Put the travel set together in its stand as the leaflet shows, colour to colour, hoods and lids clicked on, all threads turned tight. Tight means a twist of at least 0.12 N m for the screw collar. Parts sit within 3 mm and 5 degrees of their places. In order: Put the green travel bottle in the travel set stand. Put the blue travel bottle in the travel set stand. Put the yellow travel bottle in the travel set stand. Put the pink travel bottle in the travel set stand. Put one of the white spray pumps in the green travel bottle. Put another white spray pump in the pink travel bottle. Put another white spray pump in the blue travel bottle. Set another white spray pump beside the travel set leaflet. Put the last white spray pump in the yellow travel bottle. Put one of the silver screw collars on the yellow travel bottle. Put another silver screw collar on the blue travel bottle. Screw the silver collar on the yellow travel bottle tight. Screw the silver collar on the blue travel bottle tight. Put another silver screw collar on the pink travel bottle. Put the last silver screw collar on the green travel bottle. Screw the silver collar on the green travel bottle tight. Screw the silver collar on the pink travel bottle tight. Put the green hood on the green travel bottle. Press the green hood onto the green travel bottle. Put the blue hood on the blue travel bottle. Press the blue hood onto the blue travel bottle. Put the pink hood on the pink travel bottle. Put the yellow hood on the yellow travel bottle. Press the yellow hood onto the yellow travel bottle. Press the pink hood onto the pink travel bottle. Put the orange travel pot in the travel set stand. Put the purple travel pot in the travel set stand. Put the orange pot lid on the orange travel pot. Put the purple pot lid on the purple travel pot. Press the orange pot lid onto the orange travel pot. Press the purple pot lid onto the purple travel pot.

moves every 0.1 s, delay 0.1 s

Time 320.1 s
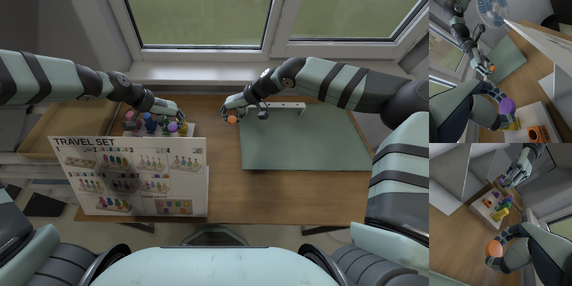C558 R515621353500600500403500526028t513518604i520559606m505558605r492536547e585551300 L465611339500600500406500467028t512482604i520441605m506441605r491463547e416520281 E500557

Lt502483496 B499552500
B499544500
B500535500
B500523500
B500511500
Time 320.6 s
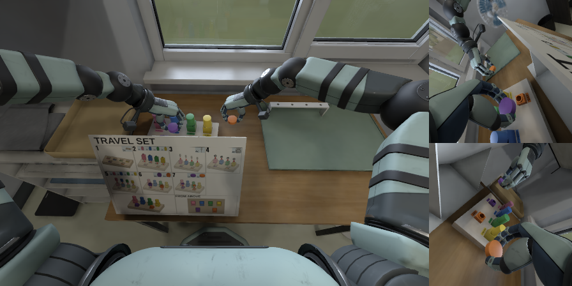C558 R515621353501600500403501526028t513518604i520559606m505558605r492536547e588551300 L465611339500600500406501467028t512482604i520441605m506441605r491463547e418520281 E500557

R503500499500500501500
hold
hold
Rt500517496i498490497m500493498r500501500 Lt503483496
hold
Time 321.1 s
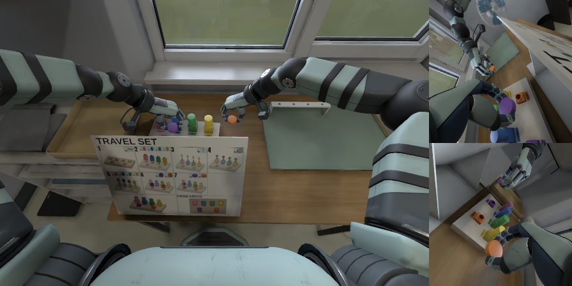C558 R514621353500600500403500526028t513518604i520559605m505558605r492536547e585551300 L464611338500600500406500467028t512482604i520441605m506441605r491463547e415520281 E500557

hold
hold
hold
R490504496500496500500 L491499505500507500500
R477508494499492500500 L480502510500515500500
